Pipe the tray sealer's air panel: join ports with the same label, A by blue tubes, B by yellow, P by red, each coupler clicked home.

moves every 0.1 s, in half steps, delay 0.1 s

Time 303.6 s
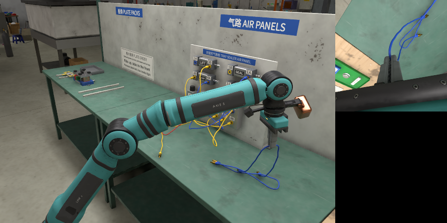C524 R598623452512599502487500599003

hold
hold
hold
hold
hold
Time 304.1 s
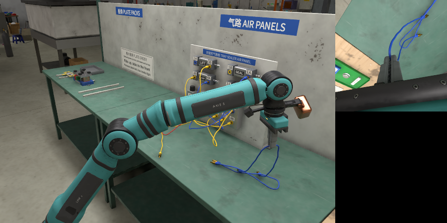C524 R598623452512599502487500599003

hold
hold
hold
hold
hold
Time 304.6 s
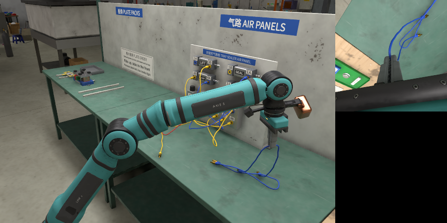C524 R598623452512599502487500599003

hold
hold
hold
hold
hold
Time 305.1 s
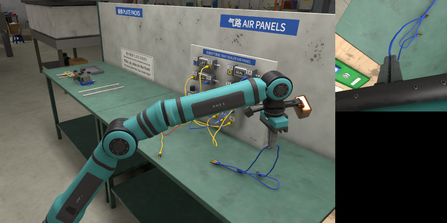C524 R598623452512599502487500599003

hold
hold
R496486499
R498474498
R499454494
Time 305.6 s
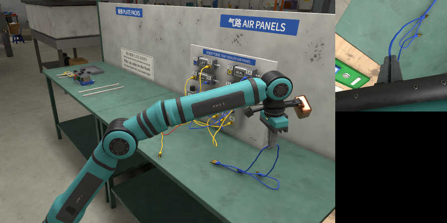C524 R597623452512599502487500599003

R502440490
R502432488
R502428488
R500430490
R498442491
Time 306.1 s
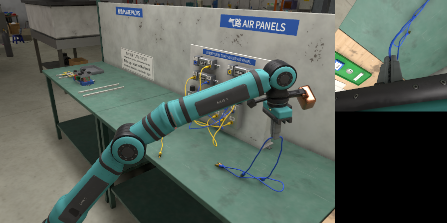C524 R599610449512599502487500599003

R495464495
R494482499
hold
hold
hold
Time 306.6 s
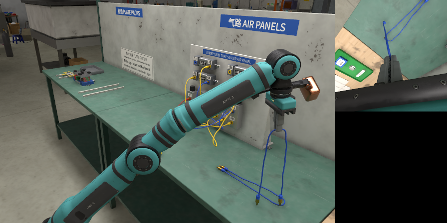C524 R599605449512599502487500599003

hold
hold
hold
R494500501
hold
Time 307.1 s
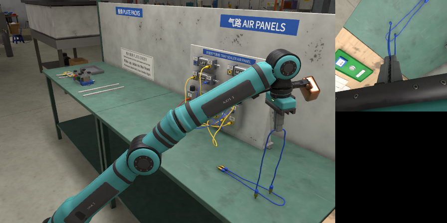C524 R599605449512599502487500599003

hold
hold
hold
hold
hold
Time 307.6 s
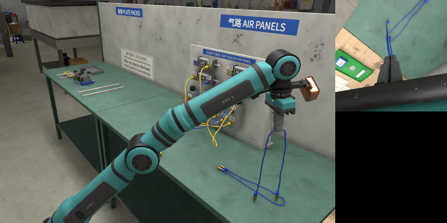C524 R598605448512599502487500599003

hold
hold
hold
hold
hold
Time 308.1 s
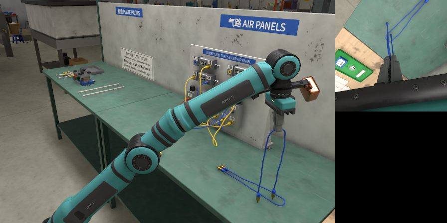C524 R598605448512599502487500599003

hold
hold
hold
hold
hold
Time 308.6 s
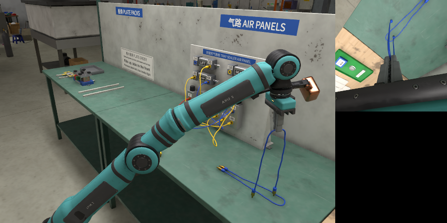C524 R598605448512599502487500599003

hold
hold
hold
hold
hold
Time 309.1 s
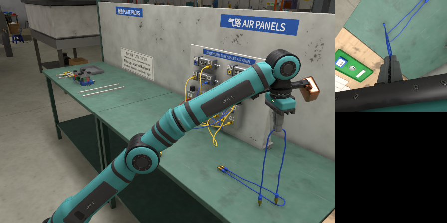C524 R598605448512599502487500599003

hold
hold
hold
hold
hold
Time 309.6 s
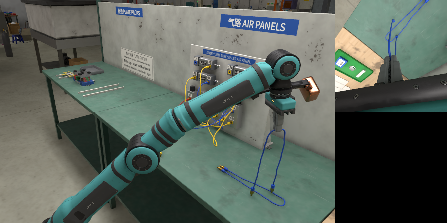C524 R598605448512599502487500599003

hold
hold
hold
hold
hold
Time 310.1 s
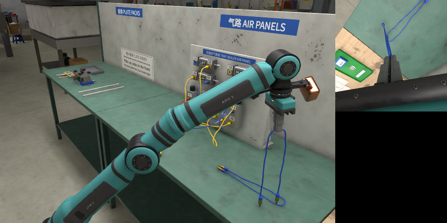C524 R598605448512599502487500599003

hold
hold
hold
hold
hold
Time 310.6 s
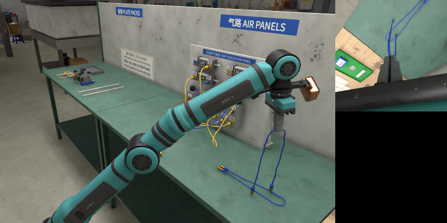C524 R598605448512599502487500599003

hold
hold
hold
hold
hold
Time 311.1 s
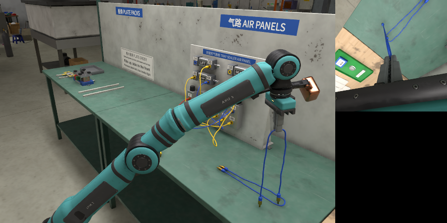C524 R598605448512599502487500599003

hold
hold
hold
hold
hold
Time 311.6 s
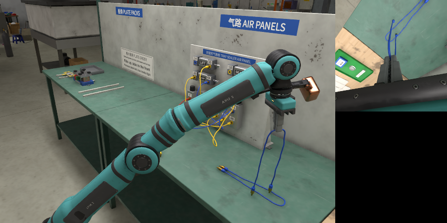C524 R598605448512599502487500599003

hold
hold
hold
hold
hold
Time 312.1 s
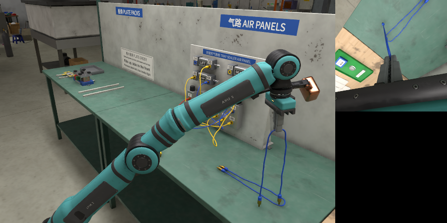C524 R598605448512599502487500599003

hold
hold
hold
hold
hold
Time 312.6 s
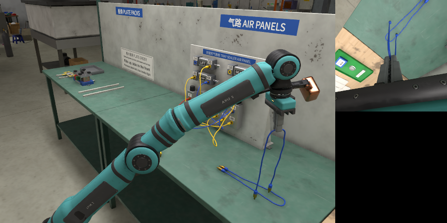C524 R598605448512599502487500599003

hold
hold
hold
hold
hold
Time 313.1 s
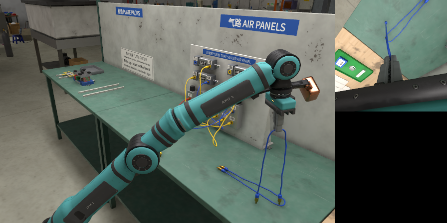C524 R598605448512599502487500599003

hold
hold
hold
hold
hold
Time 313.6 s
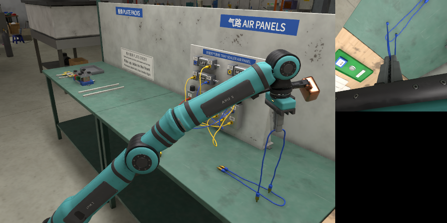C524 R598605448512599502487500599003

hold
hold
hold
hold
hold
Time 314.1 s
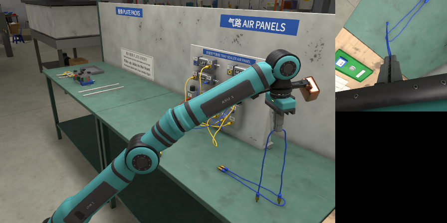C524 R598605448512599502487500599003

hold
hold
hold
hold
hold
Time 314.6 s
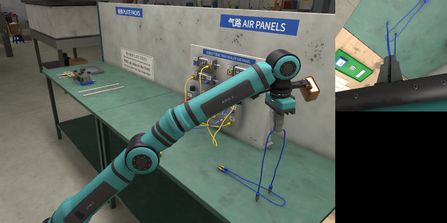C524 R598605448512599502487500599003

hold
hold
hold
hold
hold
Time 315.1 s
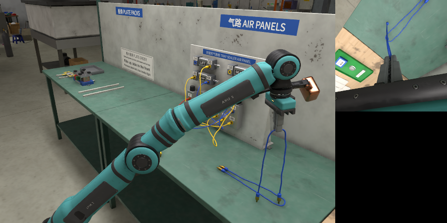C524 R598605448512599502487500599003

hold
hold
hold
hold
hold
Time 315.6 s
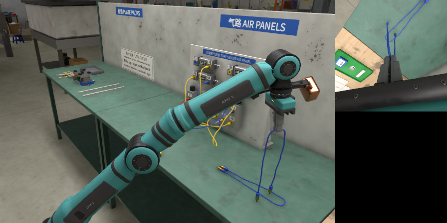C524 R598605448512599502487500599003

hold
hold
hold
hold
hold
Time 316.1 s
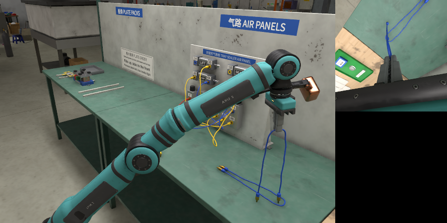C524 R598605448512599502487500599003

hold
R499494526502498488500
R502490551503496476500
R503480580505494464500
R504476596506494456500
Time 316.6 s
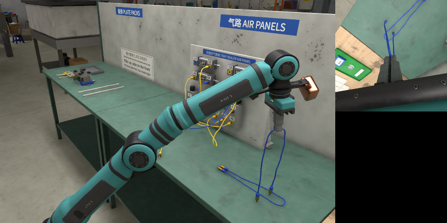C524 R599605454521598503485500599003

R510474610509492455500
R511474616509492455500
R511474622507492461500
R511478622506492467500
R513486627505490474500
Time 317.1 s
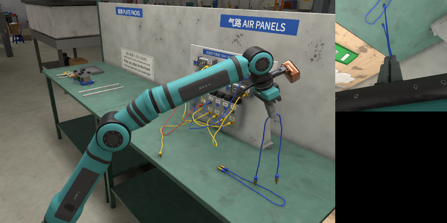C524 R602600477546588509480500598003

R514494629505490483500
R514502629504488489500
R515506627504488491500
R516510609503488493500
R515514584501490494500
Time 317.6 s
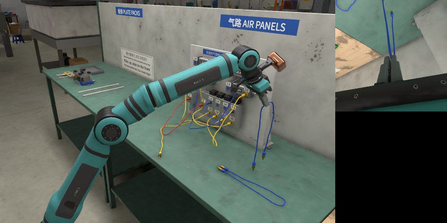C524 R605601499553584514473500596003

R517532548500492498500
R519554516500492498500
R526578491502492500500
R532590471
R537588456500494500500
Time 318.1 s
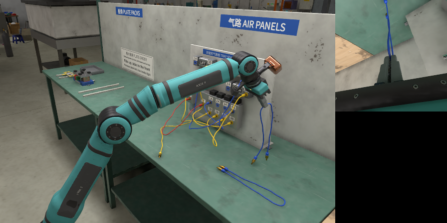C524 R609610507553583518468500595003

R543582447
R549572434500496502500
R555566427499496504500
R562562418
R565560415497496506500
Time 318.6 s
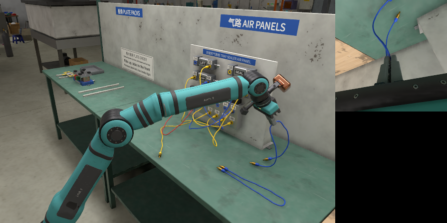C524 R619627495551583520465500594003

R563562412497498506500
R563562416497498506500
R558568419497498506500
R555570425497498507500
R553574427496498509500
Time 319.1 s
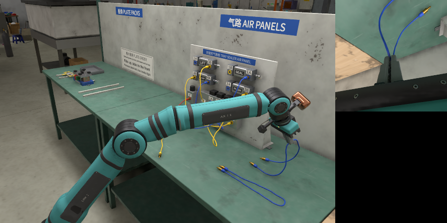C524 R632640478548586519463500593003

R552578430496498509500
R550580430494498509500
R549580434494498511500
R547580436494500511500
R544580437496500511500
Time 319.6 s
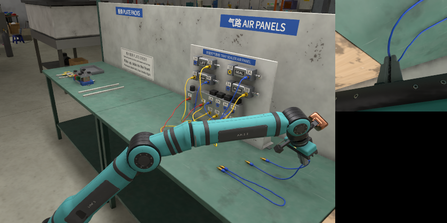C524 R643656464541590517462500592003

R544580441496500509500
R541578443497500507500
R539576446497500506500
R534572451
R528562461
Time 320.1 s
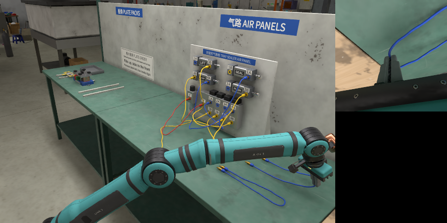C524 R653674451535592515462500592003

R522552470
R512534480
hold
hold
R498498502
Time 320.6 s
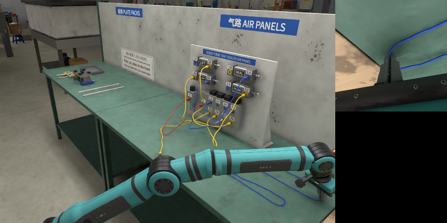C524 R656681447535592515462500592003

hold
hold
hold
R498496502
R500494502
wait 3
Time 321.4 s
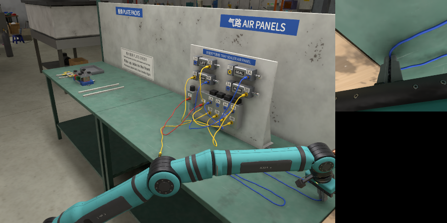C524 R656681447535592515462500592003

hold
hold
R498496500500500502525
hold
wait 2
R492486500
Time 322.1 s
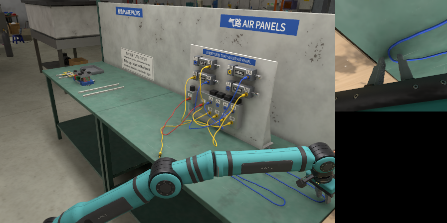C524 R656681447534593515462500592028

R486472497
R476446497
R466416498
R453398501
R440392505
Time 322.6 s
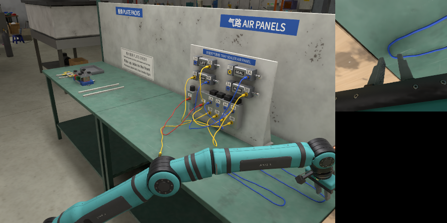C524 R653673446535593515462500592028

R442410507
R458440506
hold
hold
hold
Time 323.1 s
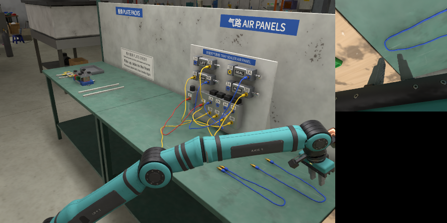C524 R645659447535593515462500592028

hold
hold
hold
R488498508501492496500
R475496516501482494500
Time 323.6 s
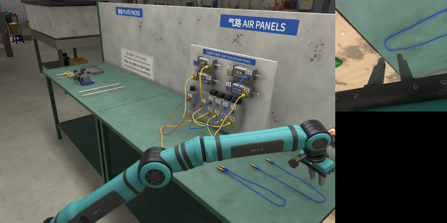C524 R645659447535593515461500592028

R456494528504468491500
R442492538506460489500
R435494545508454489500
R432494546508452489500
R430494548508452489500
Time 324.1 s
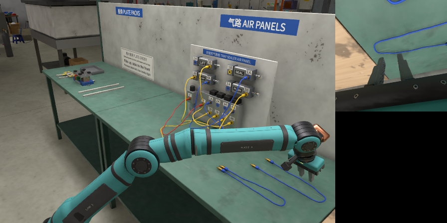C524 R635659454535589528438500579028

R428494547510452490500
R428494547510452492500
R426494547512452492500
R426494547511452494500
R426494547513452494500
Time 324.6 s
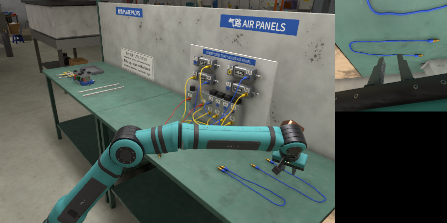C524 R621658463529585544416500554028

R426492547513452494500
R426494547513450494500
R424494547513450496500
R424496545513450496500
R424496545515452499500
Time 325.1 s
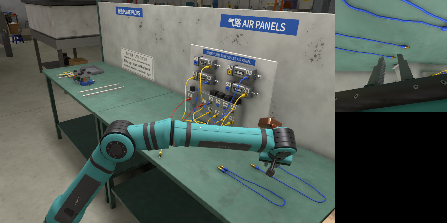C524 R606658472514579559403501523028

R422498544514452501500
R422500544514452501500
R422502544514452503500
R422504544514450503500
R422506544514450503500
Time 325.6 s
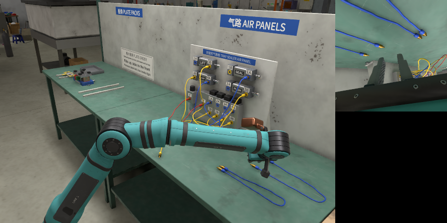C524 R590659482491573568401501486028

R423510542513450505500
R423512540513452505500
R425518539513452507500
R428526537511450506500
R436536535511450508500
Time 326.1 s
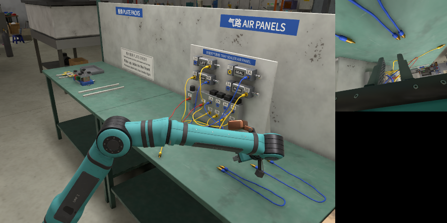C524 R577662489469566568410501457028

R444544528511452508500
R459546521509458508500
R471540513507464507500
R484524507505476505500
R491512502
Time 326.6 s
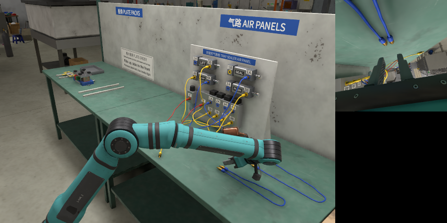C524 R569670493448560560425501434028

hold
hold
hold
R496510497498500500496
R495524495
R493538495
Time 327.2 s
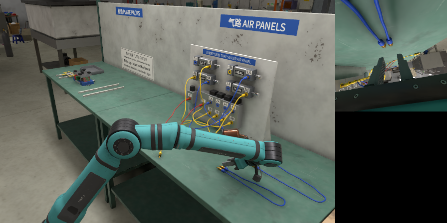C524 R568672493446560559426500433024

R493546495498502500500
R494542497
R496536499
R498524500
R498518502500500500506
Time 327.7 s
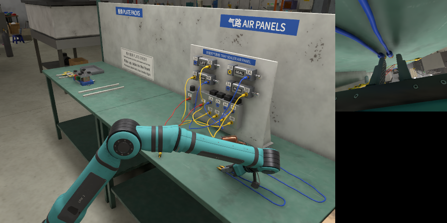C524 R568680492447560559426500433024

R500508502
R501506506
R497506514
R490506519
R481506525
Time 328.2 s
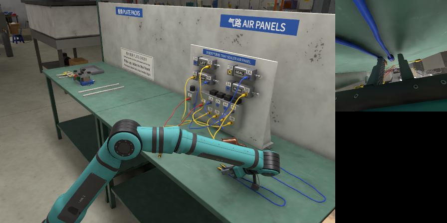C524 R568681492447560560425501433030

R476506528
R477506524
R483508515
R488506508498500502470
hold
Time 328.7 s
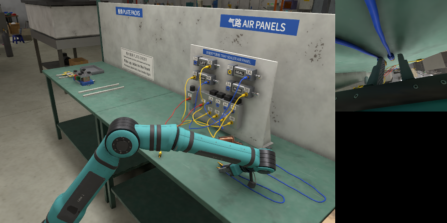C524 R565681495447560560425501434024

hold
hold
R495506503
hold
hold
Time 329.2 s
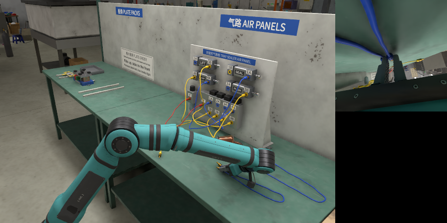C524 R565681496447560560425500434012

R496498501
R493490497
R484488489
R473490481
R472498478
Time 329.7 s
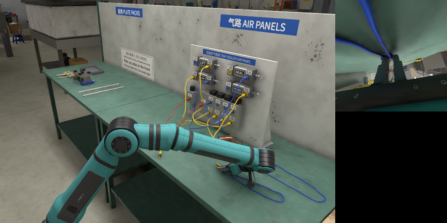C524 R564680495447560559425499433012

R475504481500500500510
R484506489500500500507
hold
hold
hold
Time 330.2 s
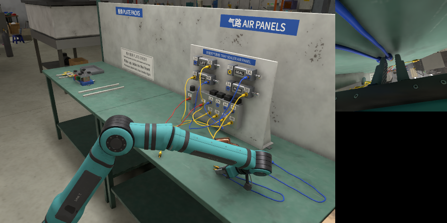C524 R560681492447560559425499433019

R496500501
R495502503
R495504503
hold
hold
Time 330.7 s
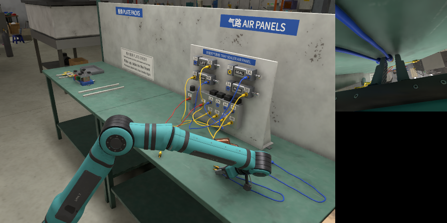C524 R560682492447560559425499433019

hold
R498498500500500500481
hold
hold
hold
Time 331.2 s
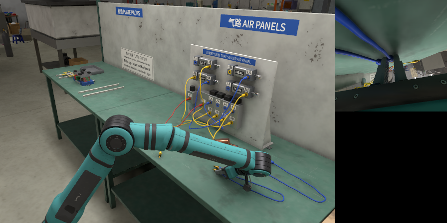C524 R560682492446560559425499433013

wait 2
R502486498
R505474493
R506452491
R501436494
R490420508500508498500
